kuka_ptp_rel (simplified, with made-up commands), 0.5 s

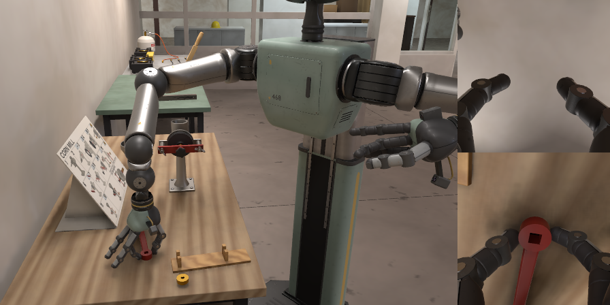R joints 85 21 -113 76 -64 1 157, 576 -141 19, 0 0 -100, 98 -19 0, 28, tips 0 -22 146, 23 99 132, 0 23 147, -23 103 129. L joints 103 119 -88 122 -34 37 -18, 450 421 441, 72 -63 -29, 68 72 12, 46, tips 0 32 145, 23 -103 129, 0 -31 146, -23 -103 129. Torso joints 718. Base. Camera 1074 724 696, -64 -68 -36, -73 69 1

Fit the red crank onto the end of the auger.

R: PTP_REL {A1 0.01, A2 0.02, A3 0.01, A4 0.05, A5 0.00, A6 -0.02, A7 0.02}
R: GRIP(9.4)
R: SET_thumb({thumb_x 0.0, thumb_y 26.3, thumb_z -15.7})
R: SET_index({index_x 0.0, index_y -12.3, index_z 9.6})
R: SET_middle({middle_x 0.0, middle_y -37.7, middle_z -27.5})
R: SET_ring({ring_x 0.0, ring_y -9.9, ring_z 8.2})
L: GRIP(46.1)
